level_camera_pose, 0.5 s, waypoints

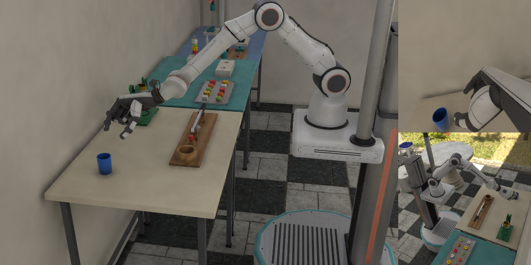R -326 746 1500, -47 72 -51, -80 -10 59, 39, tips 21 25 176, 21 108 178, 9 62 105, -14 57 93, -31 56 84. Camera 875, -1 45 89, 100 1 0
R418687625453572449420490559039t500500500i500500500m500500500r500500500l500500500

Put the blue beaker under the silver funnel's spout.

R418693613446559440426500567039t500499500m500500499
